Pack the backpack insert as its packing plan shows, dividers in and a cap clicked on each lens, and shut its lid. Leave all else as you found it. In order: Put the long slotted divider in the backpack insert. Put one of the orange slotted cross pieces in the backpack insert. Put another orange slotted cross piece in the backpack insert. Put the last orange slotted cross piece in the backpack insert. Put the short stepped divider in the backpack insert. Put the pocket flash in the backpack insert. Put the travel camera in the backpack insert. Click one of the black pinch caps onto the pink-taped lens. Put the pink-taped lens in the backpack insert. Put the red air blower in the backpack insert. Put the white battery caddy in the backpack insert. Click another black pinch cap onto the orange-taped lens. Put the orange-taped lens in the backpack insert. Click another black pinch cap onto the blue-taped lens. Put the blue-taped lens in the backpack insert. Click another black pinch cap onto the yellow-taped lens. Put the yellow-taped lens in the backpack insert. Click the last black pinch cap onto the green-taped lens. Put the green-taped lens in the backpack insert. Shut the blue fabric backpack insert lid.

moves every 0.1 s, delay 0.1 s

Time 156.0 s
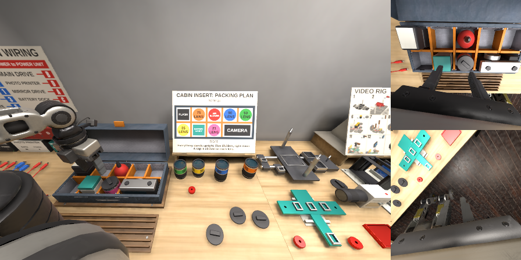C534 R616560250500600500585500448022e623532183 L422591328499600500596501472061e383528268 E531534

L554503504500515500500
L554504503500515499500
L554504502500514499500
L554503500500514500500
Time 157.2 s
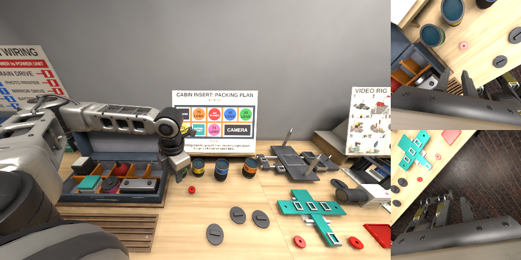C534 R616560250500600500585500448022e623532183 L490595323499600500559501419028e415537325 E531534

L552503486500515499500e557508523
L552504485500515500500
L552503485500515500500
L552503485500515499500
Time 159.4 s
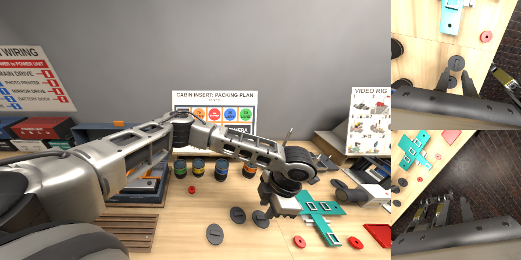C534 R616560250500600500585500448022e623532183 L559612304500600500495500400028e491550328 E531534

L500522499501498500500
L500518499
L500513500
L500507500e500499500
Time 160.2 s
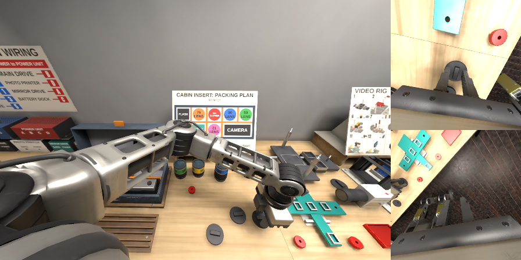C534 R616560250500600500585500448022e623532183 L559623304500600501497501400028e492554327 E531534

L500500500500500500500
hold
hold
hold
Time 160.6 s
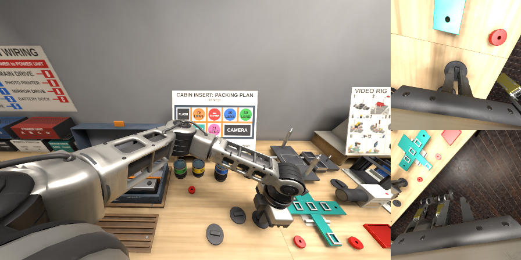C534 R616560250500600500585500448022e623532183 L559622304500600500497500400011e492554327 E531534

L500491500500499500500
L500481500500497500500
L500469501500492500500
L500461502500488500500
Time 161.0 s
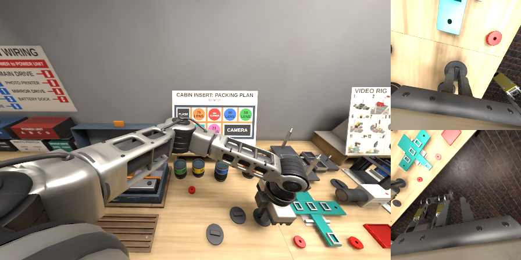C534 R616560250500600500585500448022e623532183 L559617304500600500501500400011e492552327 E531534

L501459508500486500500
L502463517500484500500
L503473530500484501500
L504484541500484501500
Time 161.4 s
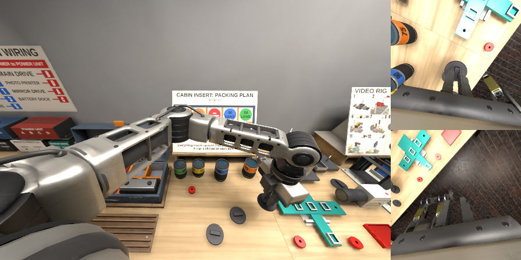C534 R616560250500600500585500448022e623532183 L560600309500600501523500403011e491545330 E531534

L504491546500485500500e497492503
L505493548500485499500e499492502
L505494549500485499500e503494500
L505495548501486500500e505493498
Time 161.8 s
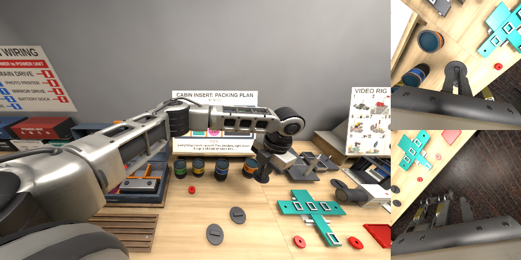C534 R616560250500600500585500448022e623532183 L561596329500600499545500411011e489541331 E531534

L504495544501487500500
L504496539501488500500
L503500528501492500500
L502505515501496500500
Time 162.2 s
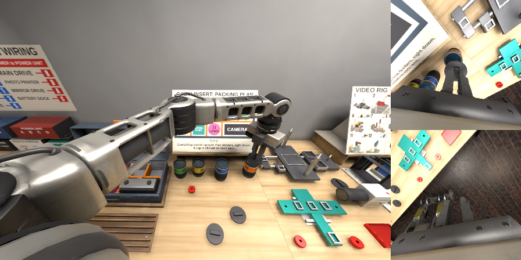C534 R616559250500600500585500448022e623532183 L563593348499600500561500421011e493538329 E531534

L501505506
L500502502500499500500
hold
hold
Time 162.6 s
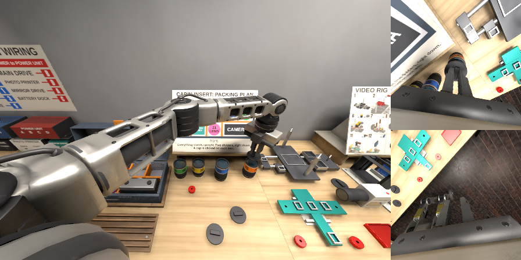C534 R616559250500600500585500448022e623532183 L563595351500600500564500423011e495538328 E531534

hold
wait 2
L500507498
L500513497
L499515498
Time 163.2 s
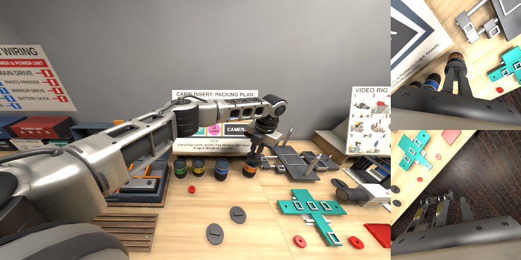C534 R616559250500600500585500448022e623532184 L563597350499600500563500423011e495539328 E531534

L500513499
L500509500
L500506500
L500505500
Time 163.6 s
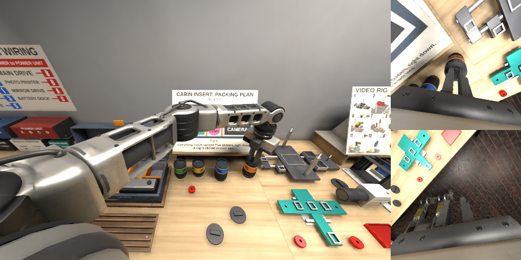C534 R616559250500600500585500448022e623532183 L563602350499600500564500423011e495542328 E531534

L500505500
L500505500
L500507500
hold
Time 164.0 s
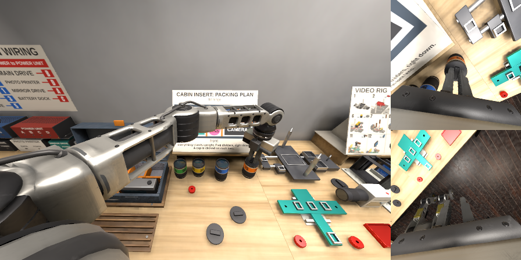C533 R616559250500600500585500448022e624532184 L563603350500600500564500423011e495543328 E531534

hold
L500503500
L500501500
hold
hold
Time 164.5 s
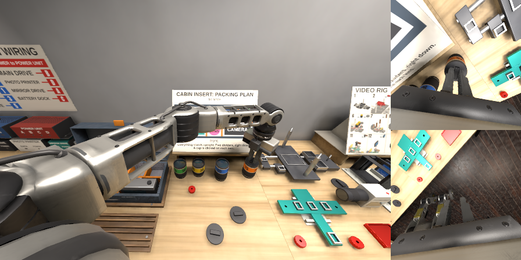C534 R616559250500600500585500448022e623532183 L563603350500600500564500423011e495543328 E531534

L500500500500500500540
L500500500500500500540
L500500500500500500540
L500500500500500500520
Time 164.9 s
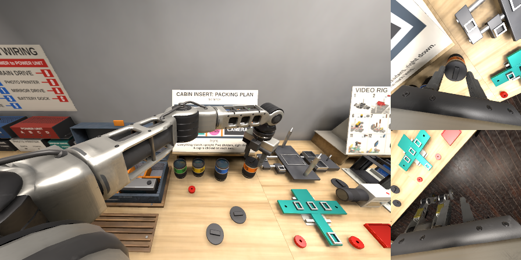C534 R616559250500600500585500448022e623532183 L563603350500600500564500423056e495543328 E531534

hold
hold
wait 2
L500506500
L500512500
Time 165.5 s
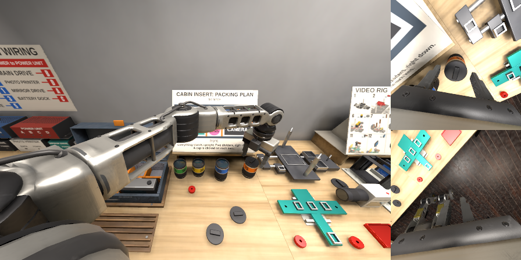C534 R616559250500600500585500448022e623532183 L563603350500600500564500423071e495543328 E531534

L500514500
L500512500
L500509500
L500508500
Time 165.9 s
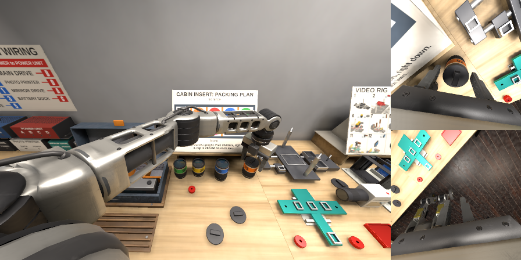C534 R616559250500600500585500448022e623532183 L563608350500600500563500423071e495546327 E531534

L500505500
L500502500
hold
L500500500500500500460
L500500500500500500460
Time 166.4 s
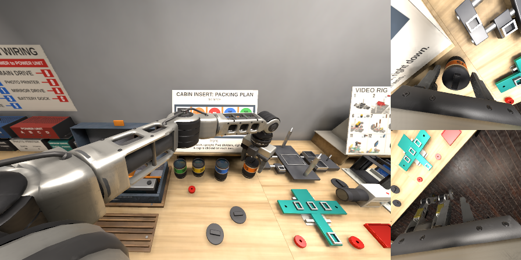C534 R616559250500600500585500448022e623532183 L563610350500600500564500423071e495547327 E531534

L500500500500500500460
L500500500500500500490
L500500500500500500490
L500500500500500500490
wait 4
L500489500
L500476500e498484504
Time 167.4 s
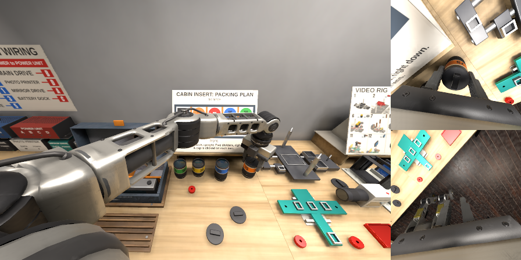C534 R616559250500600500585500448022e623532183 L563610350500600500564500423055e495547327 E531534

L500461500
L498452500
L488451500
L475457499
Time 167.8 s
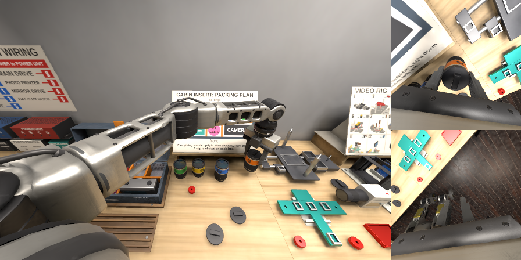C534 R616560250500600500585500448022e623532183 L562593350500600500563500423055e491537330 E531534

L460473499
L450488499
L445496499e443500514
L445498499e443500509
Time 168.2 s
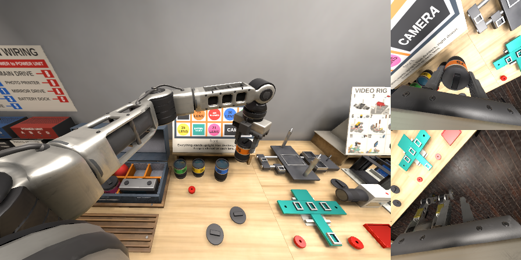C534 R616560250500600500585500448022e623532183 L547583349500600501564501423055e476535336 E531534

L445498498e444501504
Re500503501 L445500498e445501500
L445499498e447498496
L444499498
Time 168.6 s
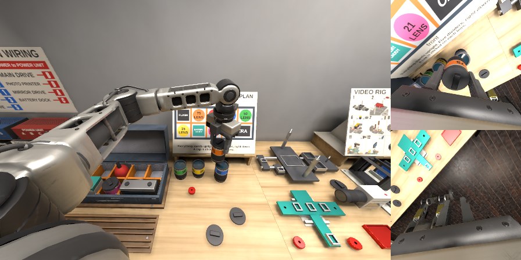C534 R616560250500600500585500448022e623532183 L520583349500600501564500423055e446535338 E531534

L445497499
L445498499
L445499498
L445499498
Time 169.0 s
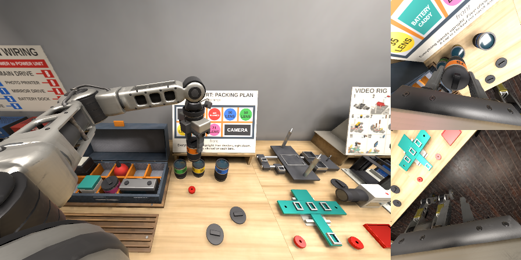C534 R616560250500600500585500448022e623532183 L499582348500600501563500423055e429535333 E531534

L445498498
L445498499
L445498499
L446498499
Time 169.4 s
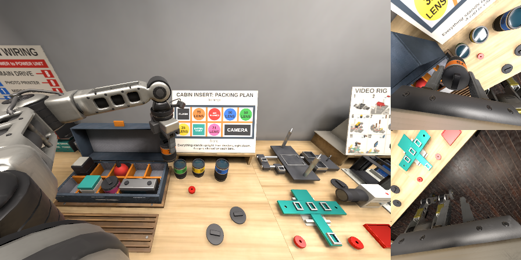C534 R616560250500600500585500448022e623532183 L475582347500600500563500423055e408534320 E531534

L446498498
L446498498
L446498499
L446497499
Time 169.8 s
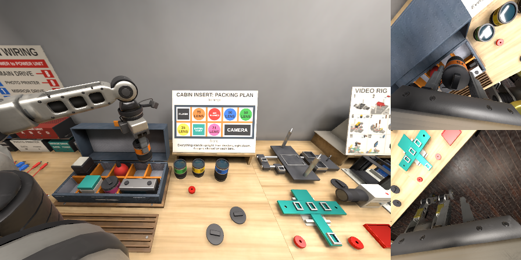C534 R616560250500600500585500448022e623532183 L448581346500600500563500423055e391531298 E531534

L445497499e483498463
L446498498e487501466
L447499499
L449500499
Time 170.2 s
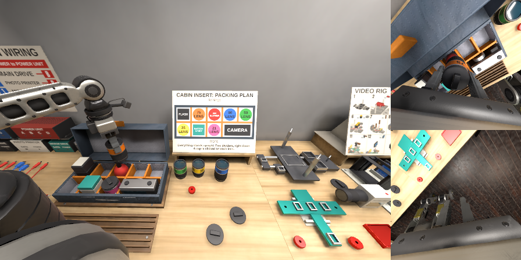C534 R616560250500600500585500448022e623532183 L427581346500600500563500423055e386531286 E531534

L459506499
L471512499
L483517500
L490520500
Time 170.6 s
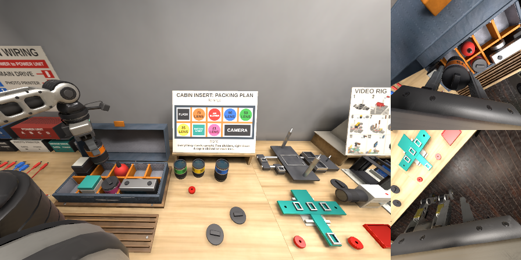C534 R616560250500600500585500448022e623532183 L409584345500600500563500423055e384530277 E531534

L496520499
L499517499
L500509500
L500502500
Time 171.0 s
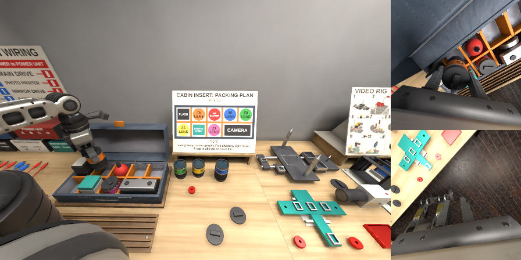C534 R616560250500600500585500448022e623532183 L406593345500600500563500423055e384529277 E531534

hold
hold
hold
L501505500e500504501
L501511501
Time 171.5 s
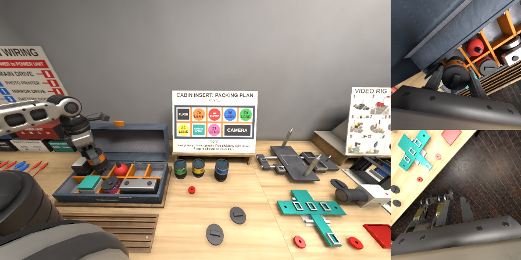C534 R616560250500600500585500448022e623532183 L406594345500600500563500423055e384529277 E531534

L501513501
L500514500
L500516499
L500517500
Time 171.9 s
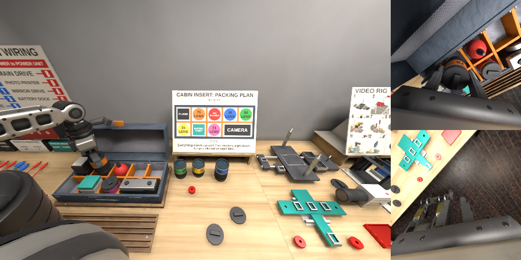C534 R616560250500600500585500448022e623532183 L406600346500600500564500423055e384530278 E531534

L500516500
L500514500
L500510500
L500506499
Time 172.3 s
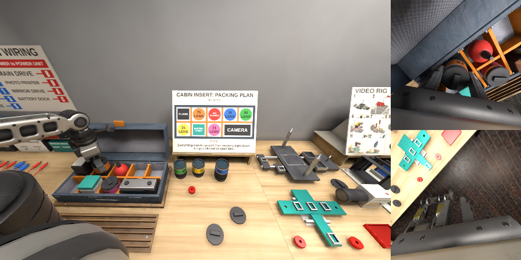C534 R616560250500600500585500448022e623532183 L406608345500600500563500423055e385530280 E531534

L500502500
hold
hold
L500500500500500500510
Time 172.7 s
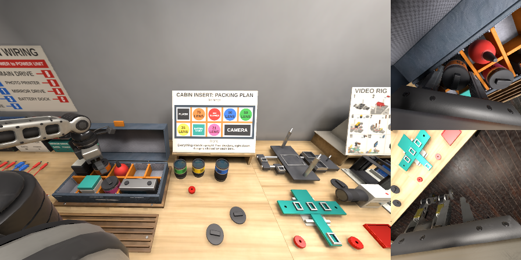C534 R616560250500600500585500448022e623532183 L406609346500600500564500423055e385530281 E531534

L500500500500500500508
hold
hold
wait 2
L501490499
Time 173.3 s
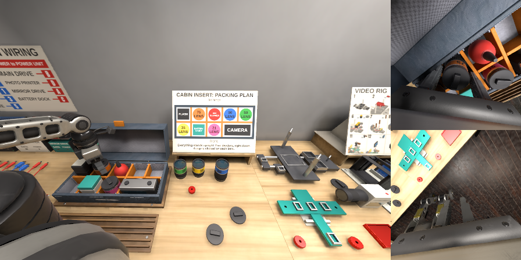C534 R616560250500600500585500448022e623532183 L406609346500600500564500423063e385530281 E531534

L501478499
L500466500500501500500e498501491
L502458500500503500500e498503491
L513457497500505500500
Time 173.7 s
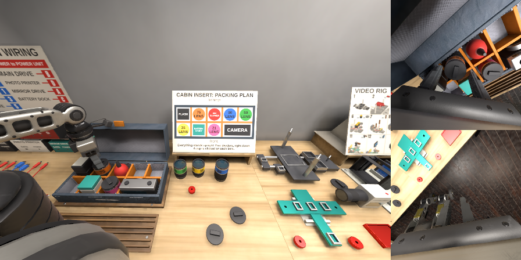C534 R616560250500600500585500448022e623532183 L406598345500600500562500422063e384530278 E531534

L525464493500507500500
L538481489500508500500
L547498487499507500466
L550506486499506500500
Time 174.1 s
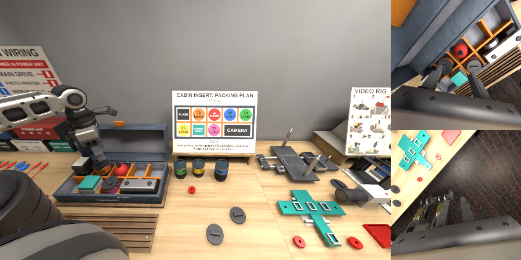C534 R616560250500600500585500448022e623532183 L422586341499600500553501415049e384530279 E531534

L550508485500506500500
L550507485500506499500e507505524
L550507486499506499500
L550507486500506499500
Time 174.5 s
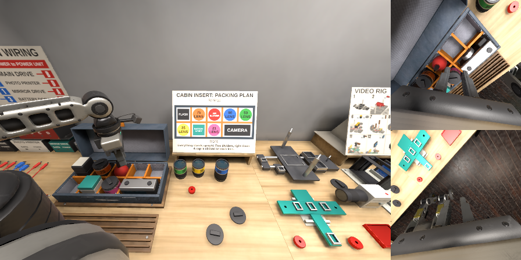C534 R616560250500600500585500448022e623532183 L444589335500600500545500411029e388531290 E531534

L550508485500506500500
L550508486500506500500
L550507486500506499500
L550507486500506499500
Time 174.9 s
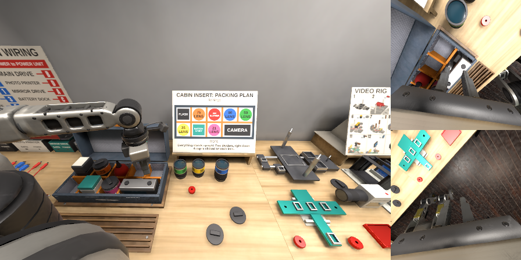C534 R616560250500600500585500448022e623532183 L466592329500600501537501407029e397533308 E531534

L550507485499506500500
L550507486500506500500e543509541
L550507486500506499500e549506537
L550507486500506499500
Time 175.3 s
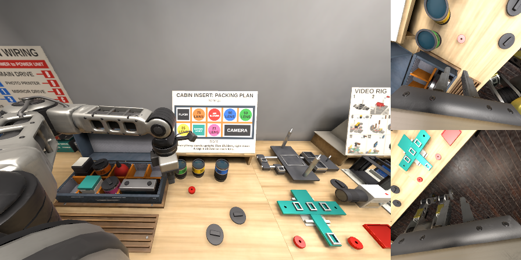C534 R616560250500600500585500448022e623532183 L488596322500600500528501404029e416537326 E531534

L550507486500505500500
L550507485500506500500
L550508485500506499500
L550508486500506499500
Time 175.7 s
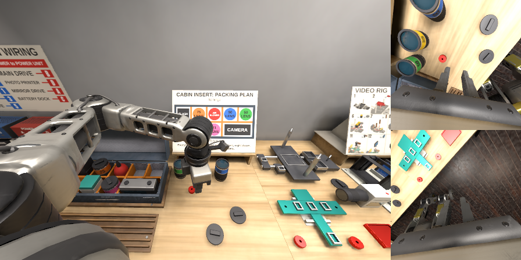C534 R616560250500600500585500448022e623532183 L507598317499600500521501402029e435540335 E531534

L550507486500506499500
L549507486500506499500
L547507486500506500500e552503497
L539510489500505500500
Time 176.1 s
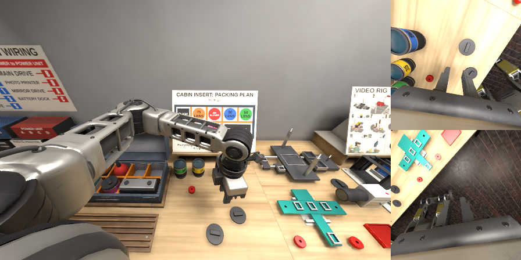C534 R616560250500600500585500448022e623532183 L529602310500600500512500401029e460544338 E531534

L529512492500504499500
L517515495
L507515498
L502510500
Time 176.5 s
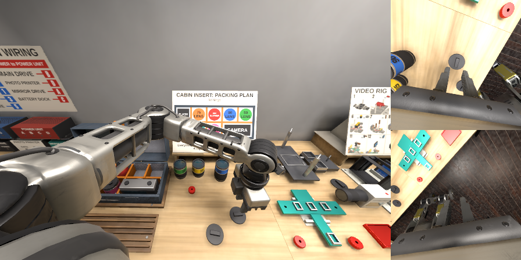C534 R616560250500600500585500448022e623532183 L540608307500600500507500400029e474547335 E531534

hold
hold
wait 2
L500511499
L500522498
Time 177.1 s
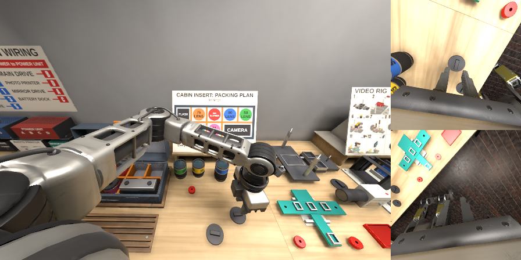C534 R616560250500600500585500448022e623532183 L540609307500600500507500400029e474548335 E531534

L500525498
L500522499
L499518500
L499514500
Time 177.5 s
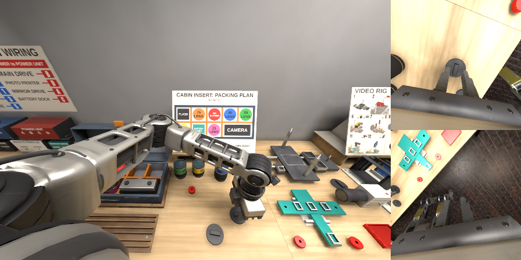C534 R616560250500600500585500448022e623532183 L540620307500600500507500400029e474554333 E531534

L500507500
hold
hold
L500500500500500500472
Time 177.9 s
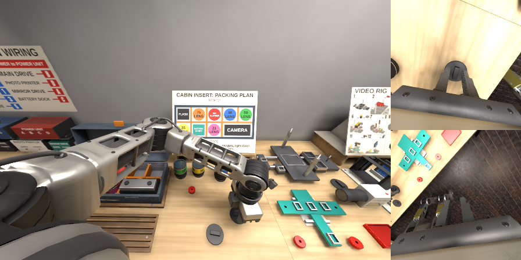C534 R616560250500600500585500448022e623532183 L540623307500600500507500400029e474555333 E531534

hold
hold
hold
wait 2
L500490500
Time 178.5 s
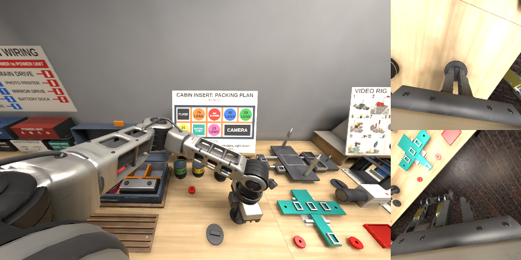C534 R616560250500600500585500448022e623532183 L540623307500600500507500400011e474555333 E531534

L500480500
L499469503500499500500e499482505
L498463508500498500500e495477507
L496463519500497500500
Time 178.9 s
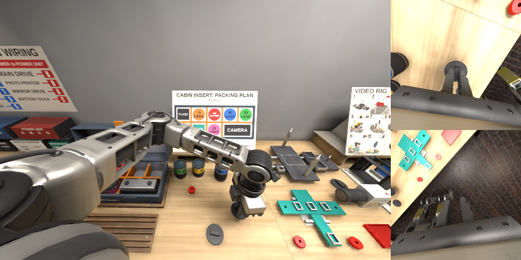C534 R616560250500600500585500448022e623532183 L540610308501600501509500400011e473548335 E531534

L493468530
L491475539500498501500
L490482544500497501500
L490485545
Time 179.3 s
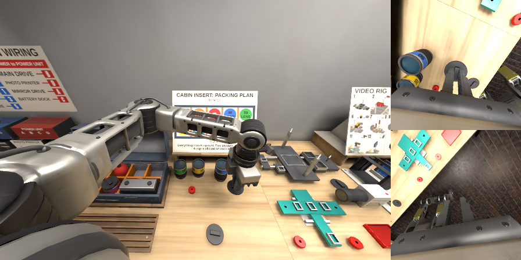C534 R616560250500600500585500448022e623532183 L537600321500600500512500401011e468543337 E531534

L490485545500498500500
L490486542500498500500
L492488536500498500500
L494495526
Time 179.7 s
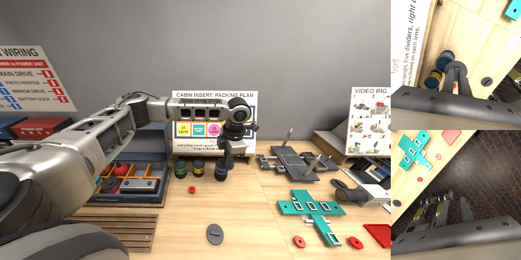C534 R616560250500600500585500448022e623532183 L532593340500600499515499401011e461539338 E531534

L496502516501499500500
L498503508
hold
hold
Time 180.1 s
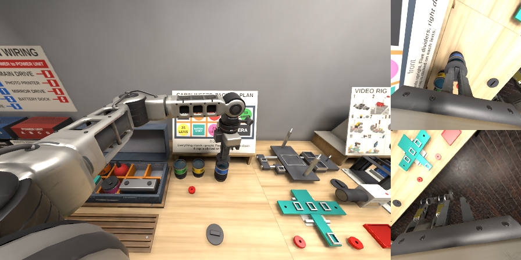C534 R616560250500600500585500448022e623532183 L531593347500600500516500401011e459539338 E531534

hold
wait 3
L500507499
L500514498
L499515498
